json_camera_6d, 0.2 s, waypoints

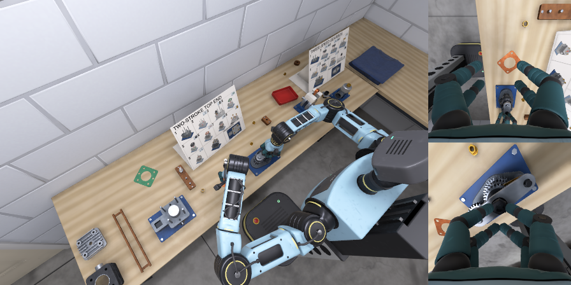R 286 55 1058, -4 46 89, 100 3 3, 17, tips 19 -16 131, 19 17 131, -19 7 128, -19 -7 128. L 70 177 869, -4 46 89, -60 -72 35, 53, tips 19 35 131, 19 -35 131, -19 -35 131, -19 35 131. Base. Camera 1068, 4 -46 -88
{"right": {"position": [0.286, 0.055, 1.058], "rotation": [0.009, -0.888, 0.459, 0.999, 0.027, 0.032], "gripper": 0.017, "thumb": [0.019, -0.016, 0.131], "index": [0.019, 0.017, 0.131], "middle": [-0.019, 0.007, 0.128], "ring": [-0.019, -0.007, 0.128]}, "left": {"position": [0.070, 0.177, 0.869], "rotation": [-0.802, 0.513, -0.306, -0.596, -0.723, 0.350], "gripper": 0.053, "thumb": [0.019, 0.035, 0.131], "index": [0.019, -0.035, 0.131], "middle": [-0.019, -0.035, 0.131], "ring": [-0.019, 0.035, 0.131]}, "base": [0.000, 0.000, 0.000]}

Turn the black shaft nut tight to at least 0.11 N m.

{"right": {"position": [0.276, 0.052, 1.060], "rotation": [0.615, -0.688, 0.385, 0.787, 0.563, -0.251], "gripper": 0.002, "thumb": [0.019, -0.009, 0.128], "index": [0.019, 0.009, 0.128], "middle": [-0.019, 0.005, 0.127], "ring": [-0.019, -0.006, 0.128]}, "left": {"position": [0.070, 0.177, 0.869], "rotation": [-0.802, 0.513, -0.306, -0.596, -0.723, 0.350], "gripper": 0.053, "thumb": [0.019, 0.034, 0.131], "index": [0.019, -0.035, 0.131], "middle": [-0.019, -0.034, 0.131], "ring": [-0.019, 0.036, 0.131]}, "base": [0.000, 0.000, 0.000]}
